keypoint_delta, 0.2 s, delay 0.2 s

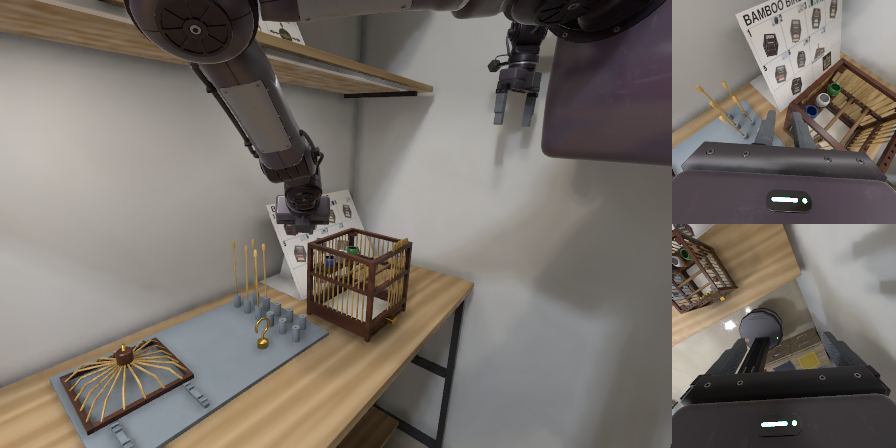R 461 -41 908, 0 100 0, 86 0 51, 110. L -69 227 755, -6 66 75, 100 0 8, 24. Base. Camera 487, 1 27 96, 100 -4 0

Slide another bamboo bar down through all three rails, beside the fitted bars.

R500500501 L428498504465499503468499487 B500500500
